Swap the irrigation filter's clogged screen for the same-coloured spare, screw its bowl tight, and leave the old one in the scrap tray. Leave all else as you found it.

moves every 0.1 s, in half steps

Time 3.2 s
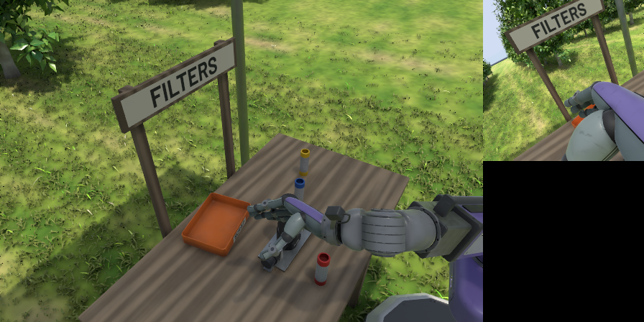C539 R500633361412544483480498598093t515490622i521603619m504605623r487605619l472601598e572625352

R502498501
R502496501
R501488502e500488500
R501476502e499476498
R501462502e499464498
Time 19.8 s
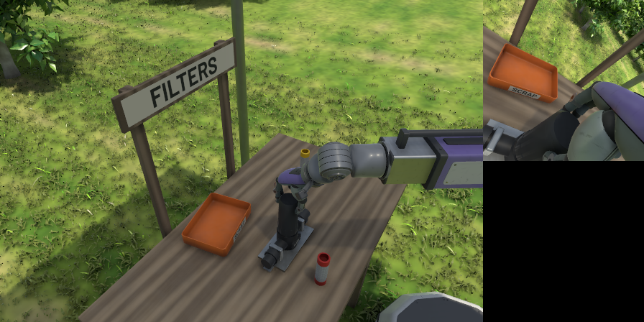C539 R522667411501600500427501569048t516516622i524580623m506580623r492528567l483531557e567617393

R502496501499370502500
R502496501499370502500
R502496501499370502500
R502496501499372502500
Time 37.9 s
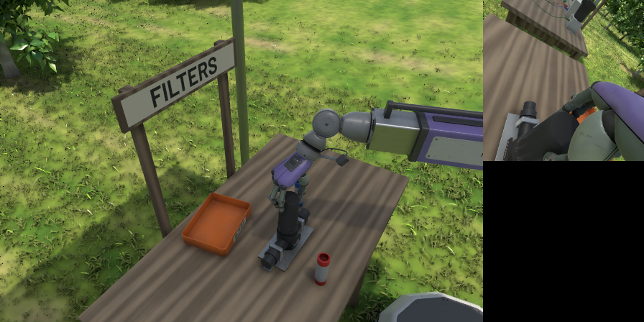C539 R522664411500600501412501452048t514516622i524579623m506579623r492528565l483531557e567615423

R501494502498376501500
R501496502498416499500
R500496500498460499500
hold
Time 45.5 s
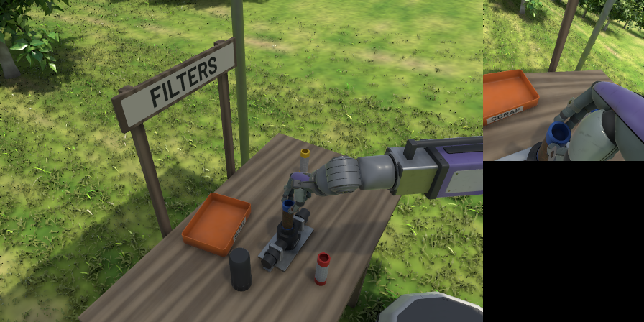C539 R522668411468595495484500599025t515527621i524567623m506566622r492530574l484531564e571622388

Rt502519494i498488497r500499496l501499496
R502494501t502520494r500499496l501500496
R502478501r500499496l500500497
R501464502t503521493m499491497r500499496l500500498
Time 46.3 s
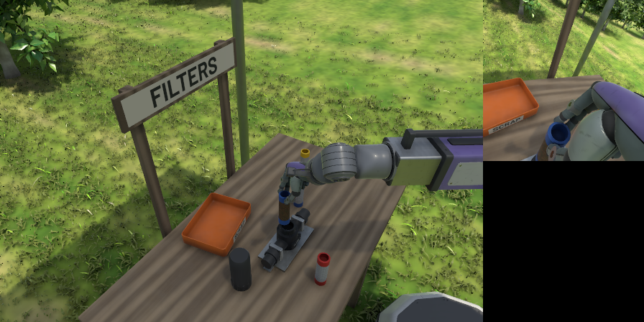C539 R518659413468595496486500599024t515526622i524566623m506565623r492528566l483531557e566614390

R398494537500508500500m500491497r500500497
R393502541502508499500
R393508541502508499500
R391512541502508499500
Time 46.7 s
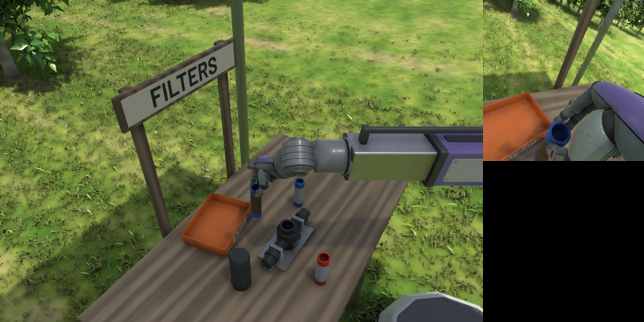C539 R498660420469595498491499600024t515526622i524566623m506565623r492528564l483531556e545614394

R391518541500510500500
R395524540500510500500
R402534536500508500500
R419540531500506500500
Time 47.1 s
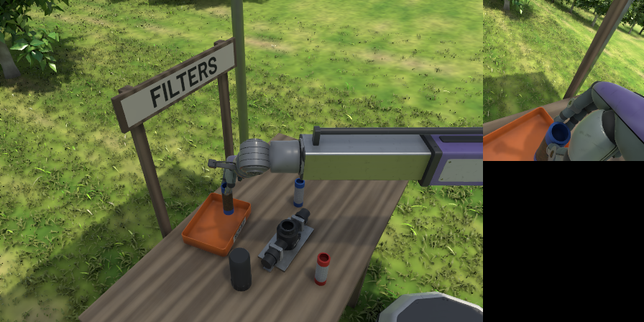C539 R480663427470595499496499600024t515526622i524566623m506565623r492528564l483531556e522618399

R444544521500506500500
R471536513
R489522505
hold
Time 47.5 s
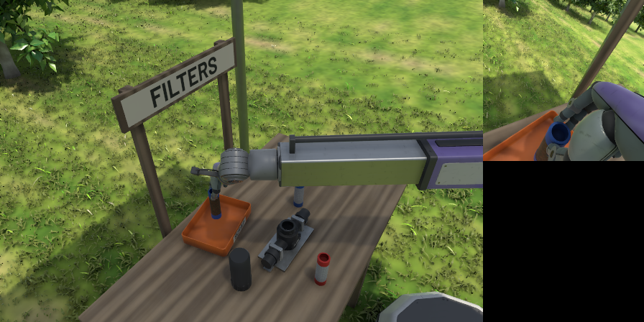C539 R469672430471596500499499600024t515526622i524566623m506565623r492528564l483531556e513624402

hold
Rt501522492
hold
R504510501
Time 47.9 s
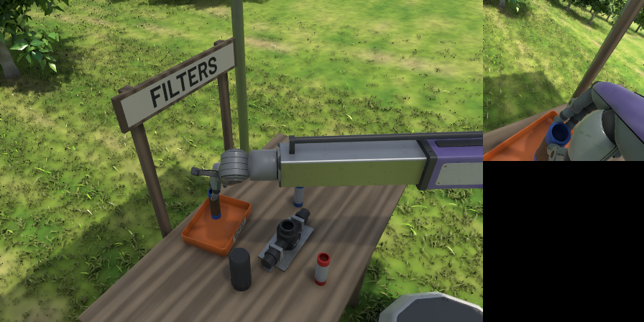C539 R469672430470595500499499600024t515526622i524566623m506566623r492528564l483531556e513625402

R504530501502500499500
R504544501
R504546501
R504538501
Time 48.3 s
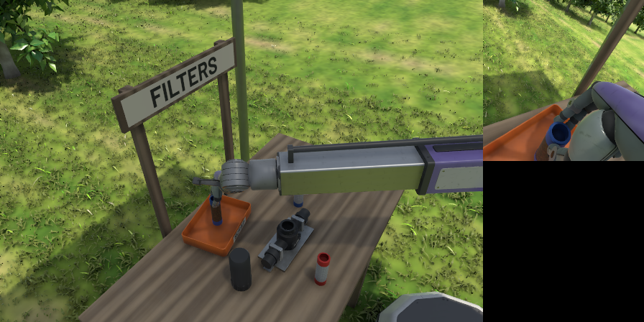C539 R469680430471596501499498600024t514526622i524566623m506566623r492528564l483531556e513631401

R504528501t502519494i498489498m500491497
R502516501t501509498i499495499m500496499r500500499
R502504501500498500500t500499500i500500499m500501500r500500501l501500500
Ri500501500r499500500l500500499
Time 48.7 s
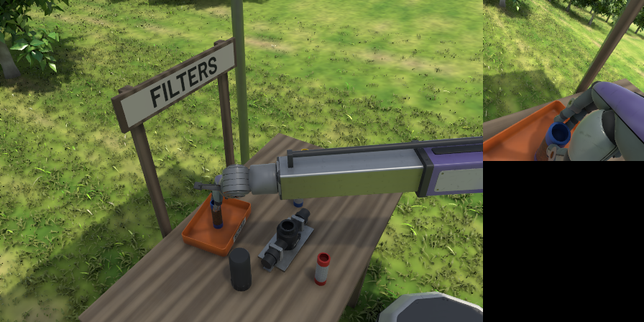C539 R469683430471596501499498600026t515525622i524567623m506566623r492528565l483531556e513635401

Rm500501500r500500499l499500500
Rt500500499i500501500m500501500r500500499l500500501
R502498501t500498500i500502500m500502500l500500501
Rt500495500i500506500m500507500r500500502l500500502
Rt500491500i500510499m500510499r500501505l500499506
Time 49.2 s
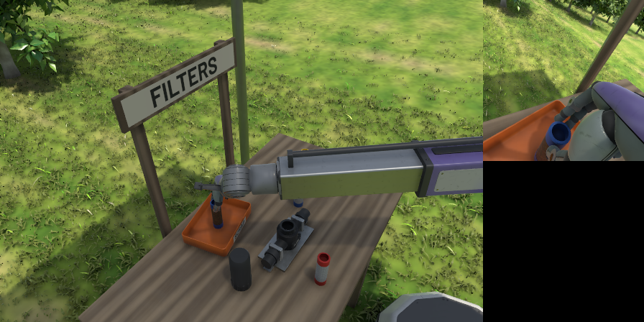C539 R470683431471596501498498600032t515523622i524570623m506570623r492528565l483531557e513635401

Rt500493501i500508500m500509500r500501505l500499508
Rt500497500m500505500r499503507l500500506
R504490501r499502507l500501504
R511470501r499502506
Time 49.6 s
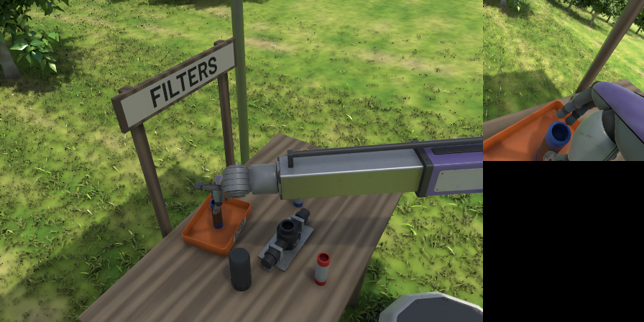C539 R470683431471596501498498600046t515517622i524578623m506578623r492531573l482531564e514635401

R524452503r500501505l500501502
R552446512500502500500l500501506
R579452520500504500500
R603462530499506502500
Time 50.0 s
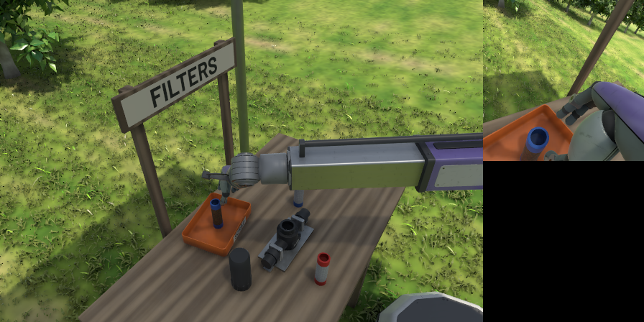C539 R477675432471596501500498600046t515517622i524578623m506578623r492532578l482532569e521627403

R616472532499506502500
R624480536498506501500
R626482537500506500500
R626486537500508500500
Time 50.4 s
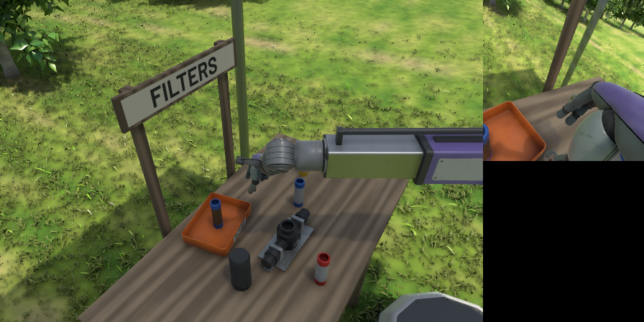C539 R500670439469595502503499600046t515517622i524578623m506578623r492532578l482532570e543623408

R624488536500508500500
R624490536498508501500
R624494536498506501500
R620500537500506500500
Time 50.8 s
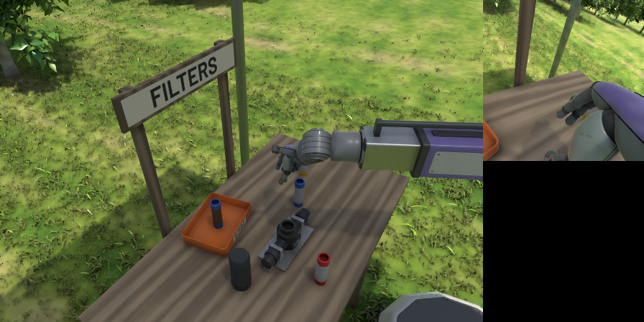C539 R520669444469595502507500600046t515517622i524578623m506578623r492532578l482532570e565622412

R608504534500506500500
R586510528500506500500
R558514520
R529510512
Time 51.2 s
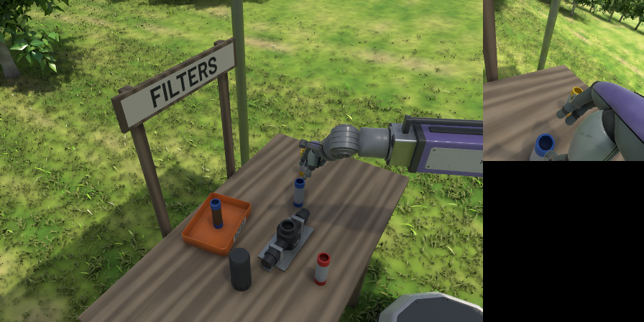C539 R539671450468595503511500599046t515517622i524578623m506578623r492532578l482532570e580624416

R510504505
hold
hold
R496520501
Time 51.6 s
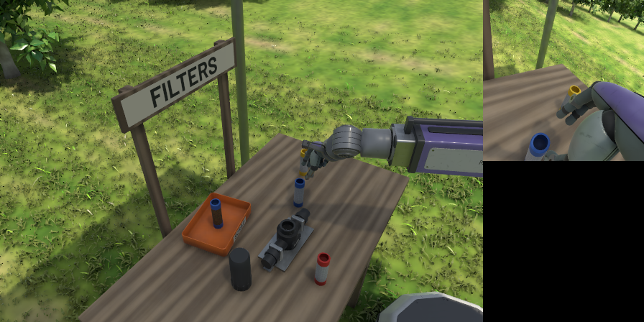C539 R540671451468595503511500599046t515517622i524578623m506578623r492532578l482532570e581624416

R490540501500502500500
R484552501
R484546503t500501500i499496500m500498500
R486542502t500504500i499492500m500495500
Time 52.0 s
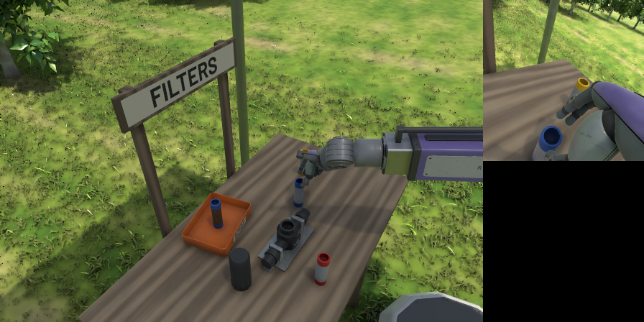C539 R537680451469595504512500599044t515518622i524576623m506577623r492532578l482532570e578631416

R490536503501500502500t500508500i500490500m500491500
R494524502t500510500i500491500m501489500
Rt500510500i500492500m501489500
Rt500508500m500495500
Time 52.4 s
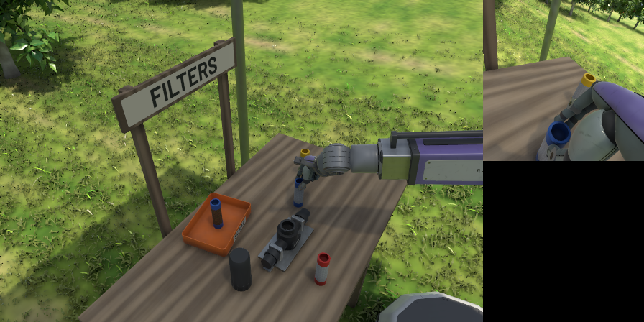C539 R536685451468595504512500599027t515525622i524568624m507567623r492532578l482532570e577635416

Rt501502499i500495499m500498499
Rt502510496i499492498m499495497r500499497l500500498
Rt502518493i498488497m499491496r500499496l501499496
Rt502522492i498487497m499491496
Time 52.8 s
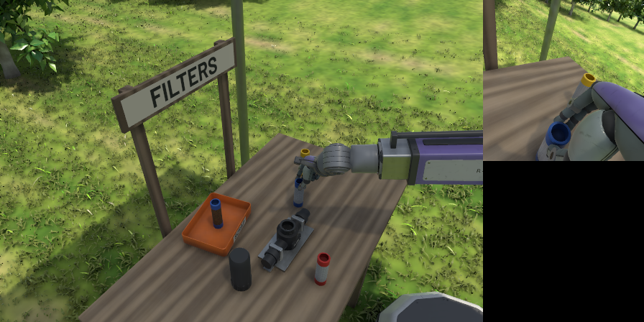C539 R536685451468595504512500599025t515525621i524565623m506565622r492531576l482531567e577635416

Rr500499496l502500496
Rt502521493r500499496l502500496
Ri498487497r500499496
Rr500499496l501499496
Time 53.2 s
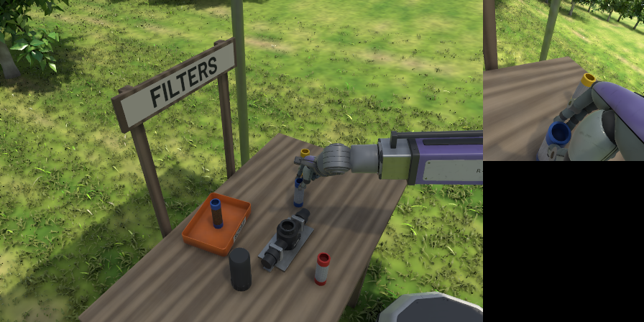C539 R536685451468595504512500599024t514526621i524565623m505565622r492530572l484531563e577635416

R502486501r500499496l500499496
R502466501500496500500
R501438498500490500500r500499496l500500498
R497412490500484500500r500499496l500501498
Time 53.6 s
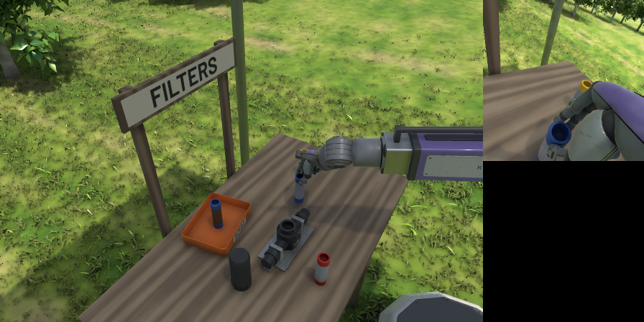C539 R536677451468595503508500600024t514526621i524565623m505565622r492529568l484530559e577631416

R493398477500480500500
R488394460500476500500r500500496
R480406439500476500500
R472424421501476502500
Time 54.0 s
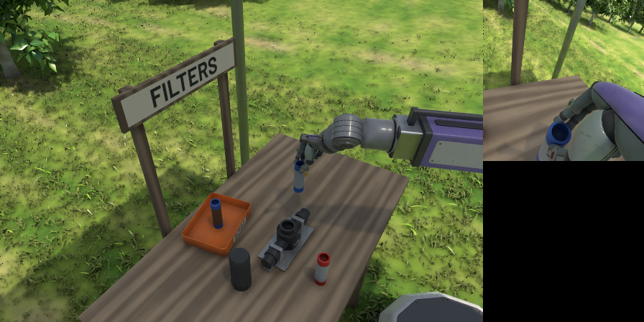C539 R533659442468595498494499600024t514526621i524565623m505565622r492528565l483531557e579616413

R467448405501476502500
R464470394499474502500
R464494394498474501500
R462514396498476501500
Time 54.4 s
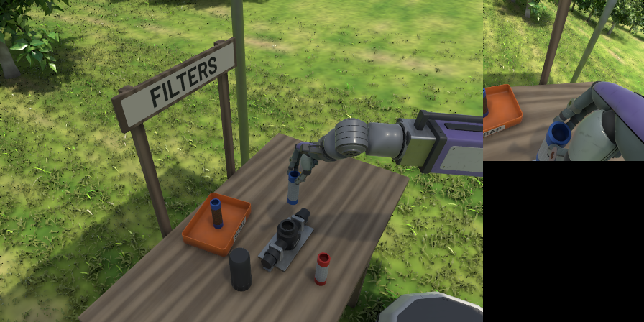C539 R526654423469595493478499597024t514526621i524565623m505565622r492528565l483531557e577610400

R470528415500480500500
R480532439500484500500
R490528467498488501500
R496514487
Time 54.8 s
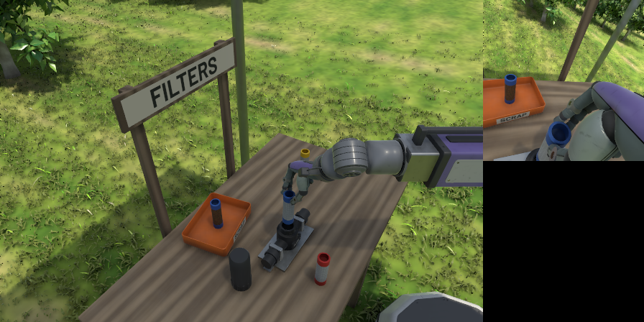C539 R522660411469595490468499595024t514526621i524565623m505565622r492528565l483531557e575615392

hold
hold
hold
R503506503
R505514503
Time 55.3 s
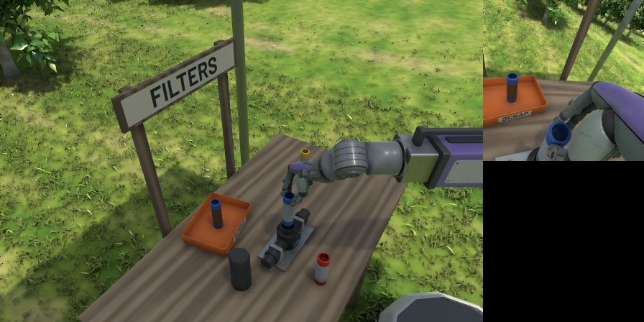C539 R522661411469595490468500595024t514526621i524565623m505565622r492528565l483531557e575616392

R505520503
R502518501
R501516502
R502518501i498486497m501492498r500500498
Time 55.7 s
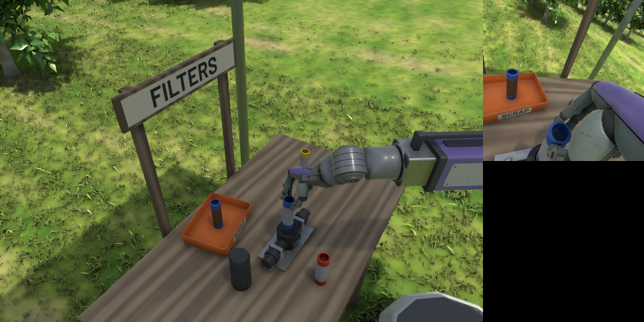C539 R522665412469595490468500595024t514526621i524565623m505565622r492528565l483531557e575619392

R502522501
R502522501
R501514502
hold
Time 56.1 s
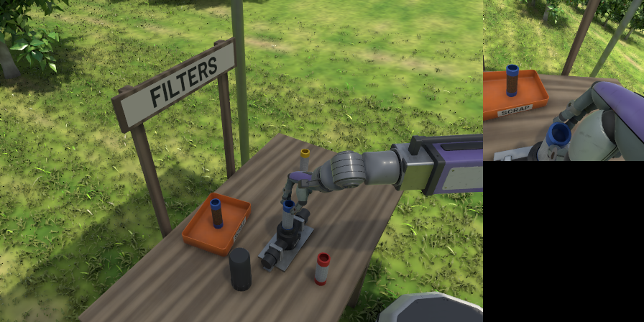C539 R522668412469595490468500595024t514525621i525564623m507565623r492528565l483531557e575622392

hold
Rt503516496i498491498m500494498
R502500501500498500500t501505499i499497500m500498500r500500499
Rt500499500i500501500m500501500r500500501
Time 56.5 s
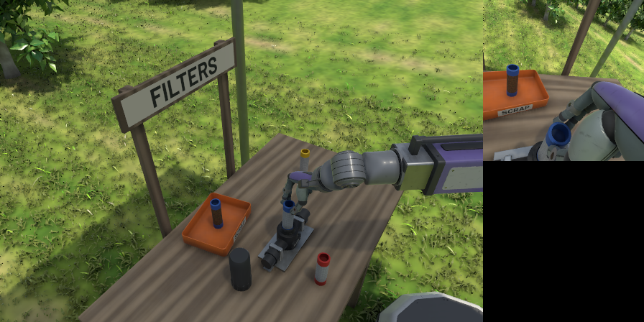C539 R522668412469595490467500595026t514524622i525564623m507565623r492528565l483531557e575622392

Rr499500500
Ri500501500m500501500r500500499
Rt500499500i500501500m500501500r500500499
Rt500497500i500504500m500503500
Rt500494500i500509500m500508500r500500503l500500503
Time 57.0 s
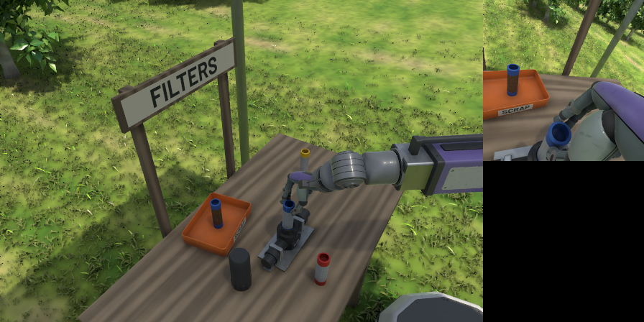C539 R522668411469595489467500594031t514522622i525568624m507568623r492528565l483531557e575622392

Rt501491500i499514500m500510500r499501506l499500505
Rt501494500i499512499m500508500l499501510
Rt501498500i499507499l499501506
Rt501501500i500500499r500501503
